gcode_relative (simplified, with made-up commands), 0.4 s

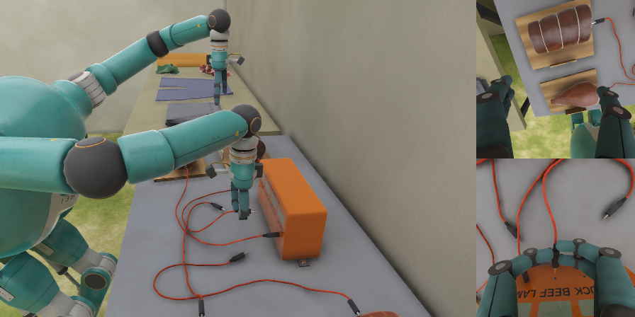R 617 -121 61, 0 0 -100, -18 98 0, 3, tips 0 -11 129, 12 9 130, -12 10 130. L 516 324 229, 0 0 -100, 0 -100 0, 126, tips 0 75 145, 12 -74 147, -12 -74 147. Base. Camera 635 -741 517, -4 89 -45, 100 6 3

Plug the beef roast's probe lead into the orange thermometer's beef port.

T1 G91 G1 X23.5 Y-2.1 Z-20.7 A-0.3 B0.0 C2.3 S0.0
